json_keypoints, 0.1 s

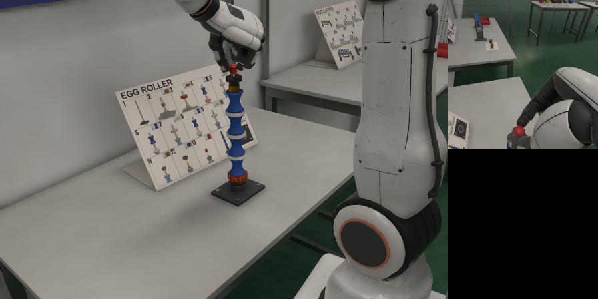R 508 -292 361, 36 -33 -87, -68 -73 0, 5, tips 22 48 177, 22 85 178, 10 63 90, -15 61 80, -31 59 73. Base. Camera -34 513 617, 52 -73 -44, -82 -57 -5
{"arm": {"points": [464.8, -252.4, 466.1, 516.4, -283.0, 361.4, 499.4, -301.4, 361.4], "thumb": [22.1, 48.0, 176.7], "index": [22.2, 85.3, 177.6], "middle": [9.6, 63.5, 89.9], "ring": [-14.7, 60.6, 80.0], "little": [-31.3, 59.5, 72.7]}, "base": [0.0, 0.0, 0.000]}

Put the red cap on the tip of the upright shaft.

{"arm": {"points": [464.6, -253.0, 468.5, 517.3, -282.6, 363.8, 498.4, -303.1, 363.8], "thumb": [22.1, 45.6, 176.7], "index": [22.2, 87.2, 177.7], "middle": [9.5, 63.4, 90.0], "ring": [-14.1, 60.9, 79.2], "little": [-31.1, 59.4, 72.9]}, "base": [-0.1, 0.2, 0.000]}
